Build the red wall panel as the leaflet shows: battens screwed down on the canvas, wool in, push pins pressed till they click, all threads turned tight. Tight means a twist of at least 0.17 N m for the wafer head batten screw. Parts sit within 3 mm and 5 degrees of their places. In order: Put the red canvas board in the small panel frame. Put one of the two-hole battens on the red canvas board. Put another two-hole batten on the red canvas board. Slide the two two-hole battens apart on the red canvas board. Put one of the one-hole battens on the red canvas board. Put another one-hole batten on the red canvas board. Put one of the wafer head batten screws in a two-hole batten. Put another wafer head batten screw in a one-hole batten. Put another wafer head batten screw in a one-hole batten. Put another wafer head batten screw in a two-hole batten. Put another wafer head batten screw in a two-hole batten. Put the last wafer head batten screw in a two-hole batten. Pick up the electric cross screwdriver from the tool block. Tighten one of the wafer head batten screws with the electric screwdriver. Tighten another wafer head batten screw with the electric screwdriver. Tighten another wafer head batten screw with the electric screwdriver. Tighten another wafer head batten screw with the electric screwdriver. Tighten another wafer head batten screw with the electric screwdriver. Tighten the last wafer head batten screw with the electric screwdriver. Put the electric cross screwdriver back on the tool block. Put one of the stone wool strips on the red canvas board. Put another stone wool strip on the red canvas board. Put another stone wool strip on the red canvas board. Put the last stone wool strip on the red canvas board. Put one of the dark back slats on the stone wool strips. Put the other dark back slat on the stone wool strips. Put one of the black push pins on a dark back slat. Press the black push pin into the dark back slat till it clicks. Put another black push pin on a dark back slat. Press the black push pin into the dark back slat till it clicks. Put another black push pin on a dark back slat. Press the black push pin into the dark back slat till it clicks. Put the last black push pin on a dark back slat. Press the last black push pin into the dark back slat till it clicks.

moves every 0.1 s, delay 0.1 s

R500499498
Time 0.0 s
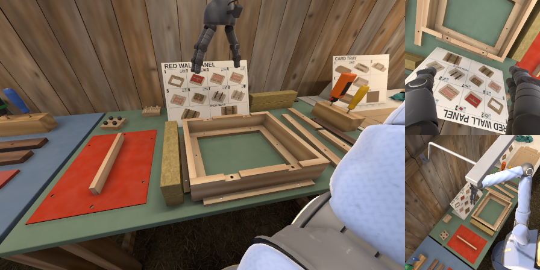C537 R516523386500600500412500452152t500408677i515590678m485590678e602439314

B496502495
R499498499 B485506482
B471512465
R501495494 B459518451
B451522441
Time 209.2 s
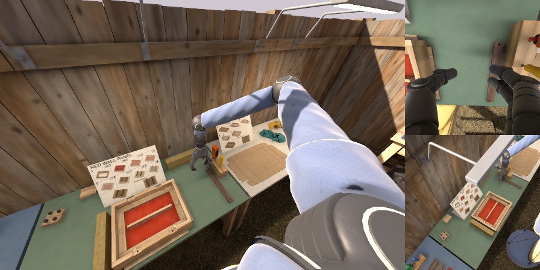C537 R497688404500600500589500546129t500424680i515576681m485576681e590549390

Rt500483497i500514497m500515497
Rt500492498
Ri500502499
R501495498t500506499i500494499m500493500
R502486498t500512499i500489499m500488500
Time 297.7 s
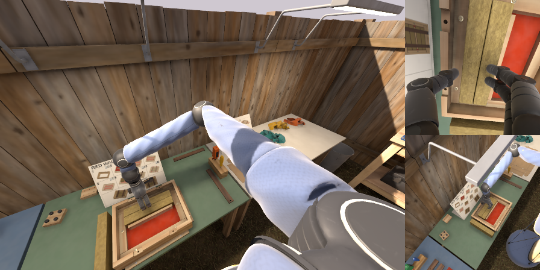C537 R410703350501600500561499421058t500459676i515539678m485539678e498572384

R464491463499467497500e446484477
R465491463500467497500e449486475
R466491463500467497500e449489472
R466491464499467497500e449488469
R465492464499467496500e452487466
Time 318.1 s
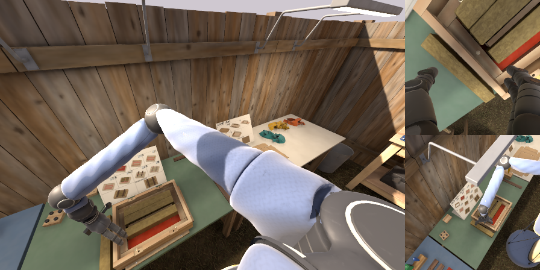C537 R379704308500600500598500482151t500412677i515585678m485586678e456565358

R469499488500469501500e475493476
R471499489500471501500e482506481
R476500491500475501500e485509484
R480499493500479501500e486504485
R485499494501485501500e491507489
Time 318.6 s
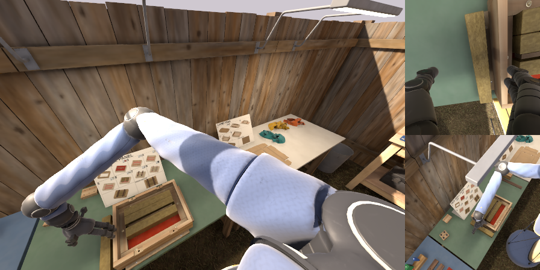C537 R363705303500600500593500537150t500413677i515586678m485586678e446565347

R490500495501489501500e497514495
R495499497500493500500e501513499
R496498499500496500500e499506498
hold
R500499498
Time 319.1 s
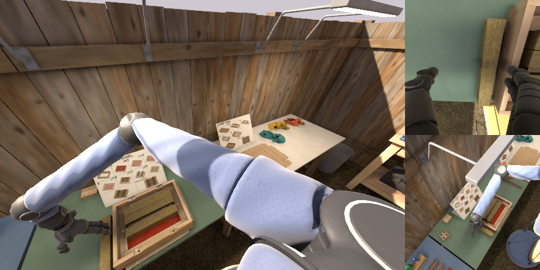C537 R360705302500600500587500549150t500413677i515586678m485586678e445568345

hold
hold
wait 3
R502499500
hold
hold
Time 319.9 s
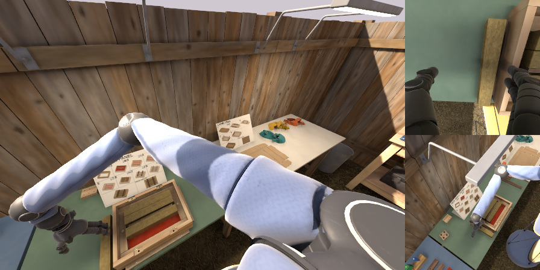C537 R360705302500600500588500548150t500413677i515586678m485586678e445568346

hold
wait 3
R504502494
R506505490
R506509489500499501500
R505511490e502518500
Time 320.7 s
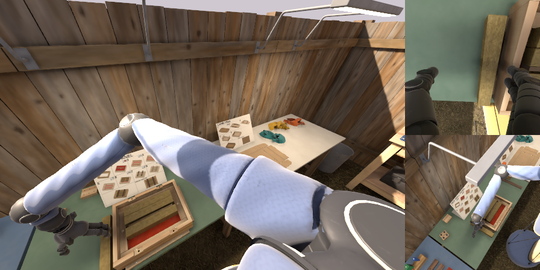C537 R361706299500600500588500548150t500413677i515586678m485586678e445570345

R503514494e504528500
R502516498e505526500
R501515500e502522498
R501512499e502520498
R500508499e503518499
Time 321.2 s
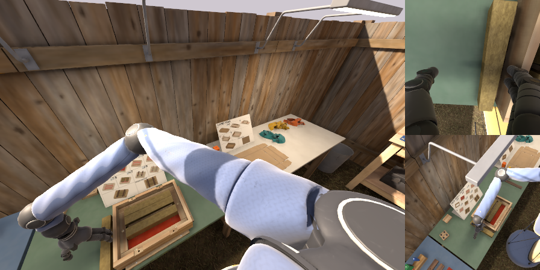C537 R362715297500600500587500549150t500413677i515586678m485586678e447582345

R501506499e504515500
R501504500e503511500
R501503499
R499501498
R496499497
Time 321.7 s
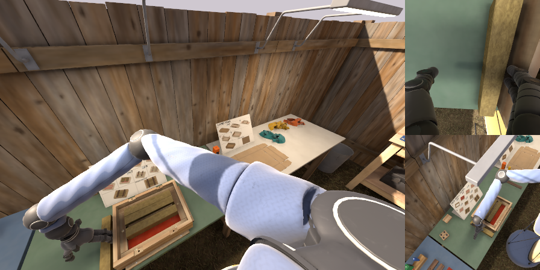C537 R362718297499600500587500549151t500413677i515586678m485586678e448586345

R495499497
R495499496
R496499496
R497499497500500500500
R501500500
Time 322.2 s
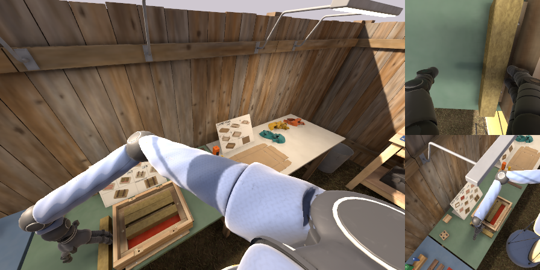C537 R360718296500600500587500549151t500413677i515586678m485586678e446586343

R504501501
R504504501
R502506500
R501507499
R501507499
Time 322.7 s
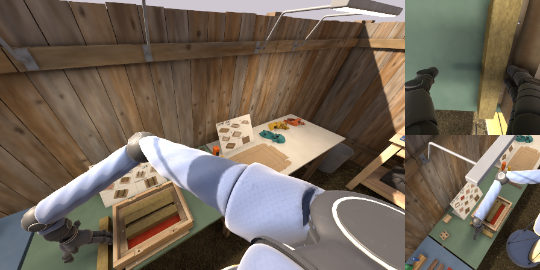C537 R361720297500600500587500549151t500413677i515586678m485586678e446588343

R501506499
R501504499
hold
R501500500
hold
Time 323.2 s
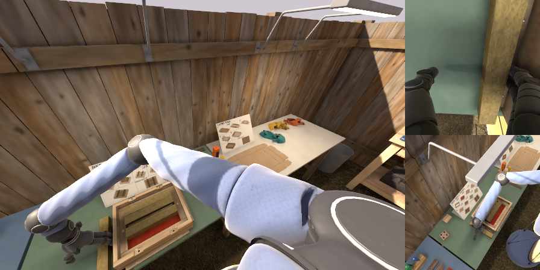C537 R361723297500600500587500549151t500413677i515586678m485586678e447590342

hold
Rt500505500i500495500m500496500
Rm500495500
Rt500505500i500495500m500495500
Rt500503500i500495500m500495500
Ri500495500m500495500
Rt500502500i500495500m500495500
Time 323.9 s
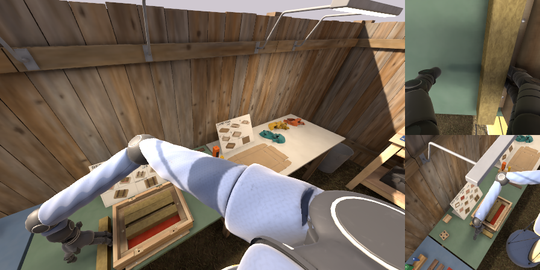C537 R361723297500600500587500549135t500420677i515577678m485577678e447590342

Rt500503500i500495500m500496500
Rt500503500i500495500m500496500
Rt500503500i500495500m500495500
Rt500503500i500495500m500495500
Rt500504500i500495500m500495500
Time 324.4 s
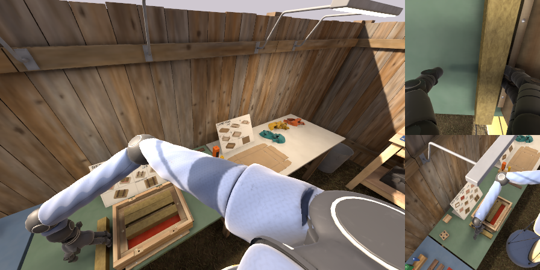C537 R361723297500600500587500549123t500425677i515570678m485570678e447590342

Rt500504500i500495500m500495500
Rt500504500i500494500m500495500
Rt500503500i500494500m500495500
Rt500504500i500494500m500495500
Rt500504500i500494500m500495500
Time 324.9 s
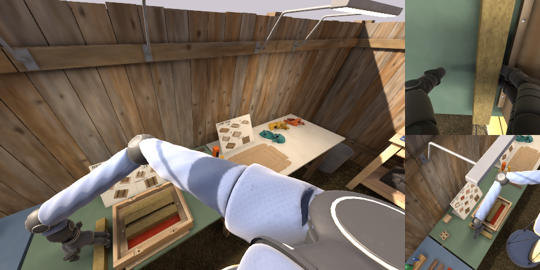C537 R361723297500600500587500549110t500431677i515562678m485563678e447590342

Rt500504500i500494500m500495500
Rt500504500i500494500m500495500
Rt500504500i500494500m500495500
Rt500505500i500494500m500495500
Rt500505500i500494500m500495500
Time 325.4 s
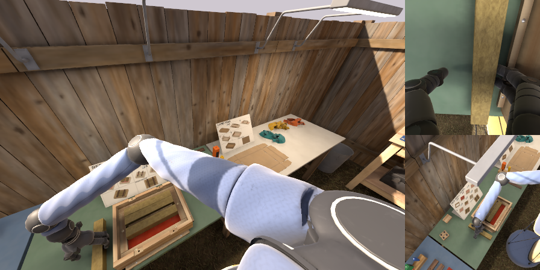C537 R361723297500600500587500549097t500436677i515555678m485557678e447590342

Rt500505500i500494500m500495500
Rt500504500i500495500m500495500
Rt500504500i500495500m500495500
Rt500504500i500495500m500495500
Rt500504500i500495500m500495500
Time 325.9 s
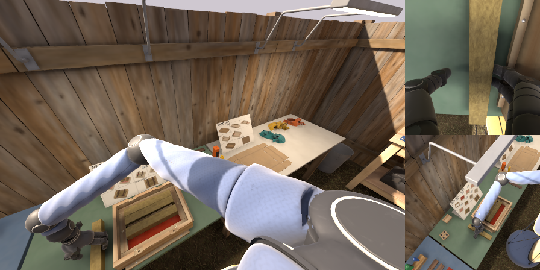C537 R361723297500600500587500549084t500443677i515548678m485550678e447590342

Rt500504500i500495500m500495500
Rt500505500i500495500m500495500
Rt500505500i500495500m500495500
Rt500505500i500495500m500495500
Rt500505500i500495500m500495500
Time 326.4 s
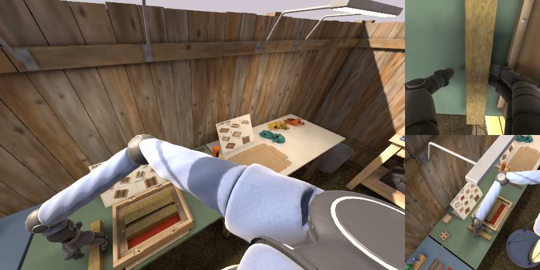C537 R361723297500600500587500549070t500450677i515542678m485543678e447590342

Rt500505500i500495500m500495500
Rt500505500i500495500m500495500
Rt500505500i500495500m500495500
Rt500505500i500495500m500495500
Rt500505500i500495500m500495500
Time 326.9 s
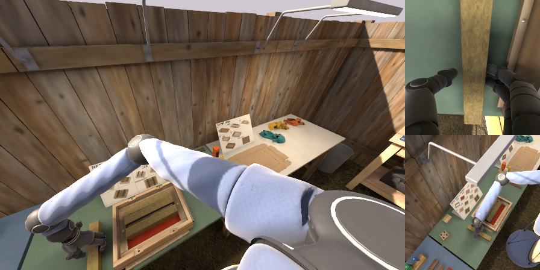C537 R361723297500600500587500549055t500458677i515535678m485536678e447590342

Rt500505500i500495500m500495500
Rt500505500i500495500m500495500
Rt500506500i500495500m500495500
Rt500506500i500495500m500495500
Rt500502499i500498499m500498499
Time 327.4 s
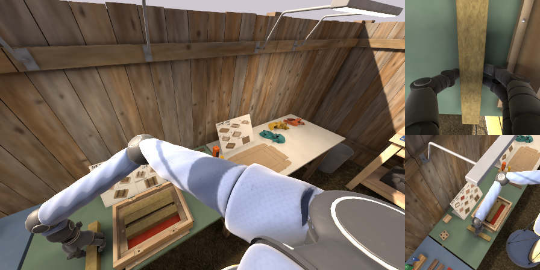C537 R361723297500600500587500549045t500463677i515530678m485531678e447590342

Rt500506498i500495498m500495498
Rt500511497i500492498m500492498
Rt500513497i500491498m500491498
Rm500491498
Ri500491498m500490498
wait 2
R500489499
R500478499
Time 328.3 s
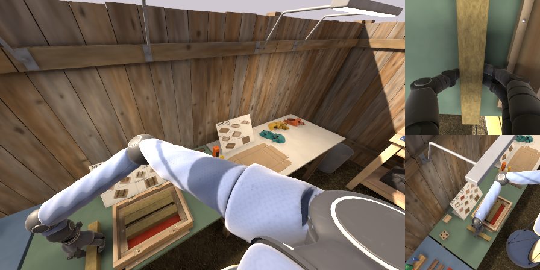C537 R361721297500600500587500549043t500465677i515529678m485530678e447589342

R501464499
R503454499500501500500
R511450502500506499500
R522453506500513499500
R538468511500523500500
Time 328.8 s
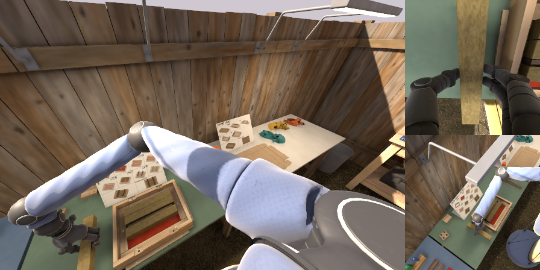C537 R365700298499600501591500541043t500464677i515529678m485530678e451576351

R552484516500531500500e536487537
R560496518499535499500e541490538
R559498517499535499500e537483533
R559500516499535499500e541491532
R559499517500535499500e545500531
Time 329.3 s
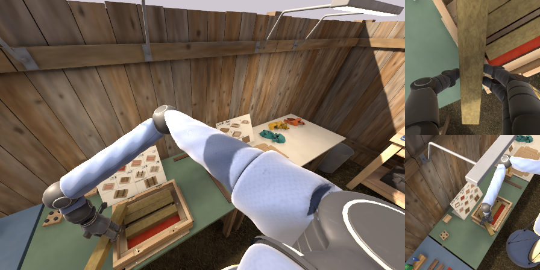C537 R393696306499600501598501482043t500465677i515529678m485530678e471569369

R559500517499536499500e551508531
R557500516499535499500e544493526
R557500516500534499500e543488524
R554500515500533499500e545495522
R547501513500529499500
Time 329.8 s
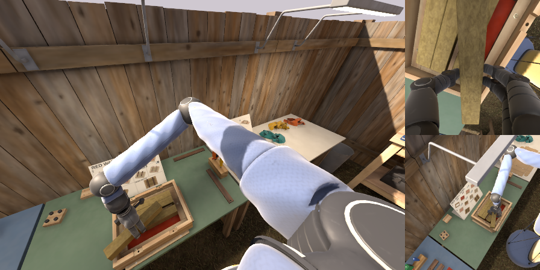C537 R426696317499600501564501423043t500465677i515529678m485530678e495568383

R539503511500524499500
R525510506500515499500
R513516502500508499500
R504514500500503499500
R500509499
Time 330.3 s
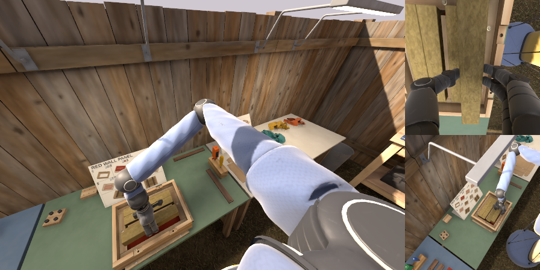C537 R435702319500600501547500412043t500465677i515529678m485530678e506574387

hold
hold
hold
hold
hold
R499499498
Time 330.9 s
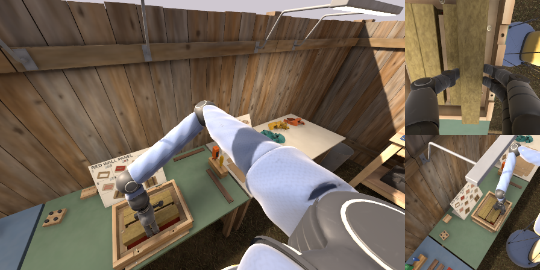C537 R435703320500600501547500412043t500465677i515529678m485530678e506574387

R498499498
hold
hold
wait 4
R500504497500501500500
R501509496500502500500
